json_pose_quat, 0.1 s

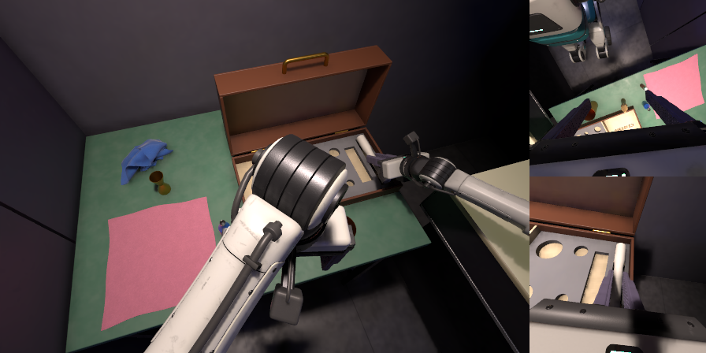R 762 -93 860, 68 17 -71, 24 -97 0, 21. L 363 250 1139, 0 0 -100, 0 100 0, 128. Base. Camera 253 280 1584, 53 -1 -85, -3 -100 -1
{"right": {"position": [0.762, -0.093, 0.860], "rotation": [0.047, -0.918, -0.112, -0.377], "gripper": 0.021}, "left": {"position": [0.363, 0.250, 1.139], "rotation": [0.000, 0.000, 1.000, 0.000], "gripper": 0.128}, "base": [0.000, 0.000, 0.000]}

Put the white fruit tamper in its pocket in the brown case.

{"right": {"rotation": [0.047, -0.918, -0.112, -0.378], "gripper": 0.036}}
